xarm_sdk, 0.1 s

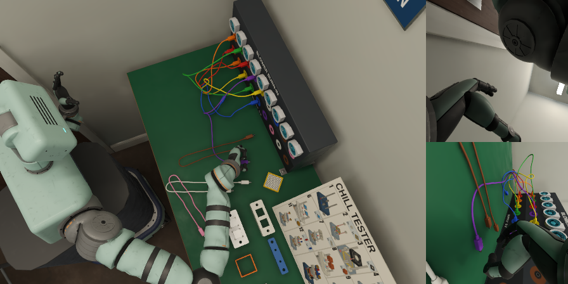R 603 -270 841, 55 -35 -76, 54 84 0, 15, tips 14 20 90, 14 58 91, 5 37 62. L 238 228 1002, 48 -50 72, -5 -83 -55, 81, tips 13 10 103, 18 -89 104, 3 -90 105. Base. Camera 349 -425 1875, 18 25 -95, 81 -58 0
right.set_servo_cartesian([603.0, -269.6, 840.7, 179.9, 40.2, 147.4])
right.set_gripper_position(156)
right.move_thumb(14.0, 20.1, 90.2)
right.move_index(14.1, 58.2, 91.2)
right.move_middle(5.2, 36.8, 62.0)
left.set_servo_cartesian([237.6, 228.3, 1001.5, -37.4, -24.9, -165.4])
left.set_gripper_position(850)
left.move_thumb(12.8, 10.3, 103.3)
left.move_index(17.8, -89.1, 104.2)
left.move_middle(3.4, -89.6, 105.2)
base.move(0.0, 0.0, 0.0)

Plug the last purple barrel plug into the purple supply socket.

right.set_servo_cartesian([602.7, -268.1, 823.9, 179.8, 39.7, 146.4])
right.set_gripper_position(155)
right.move_thumb(14.3, 20.0, 90.2)
right.move_index(14.0, 58.2, 91.1)
right.move_middle(5.2, 36.7, 61.8)
left.set_servo_cartesian([237.7, 228.4, 1001.4, -37.4, -24.9, -165.4])
left.move_thumb(12.7, 10.3, 103.3)
left.move_index(17.8, -89.0, 104.3)
left.move_middle(3.4, -89.5, 105.3)
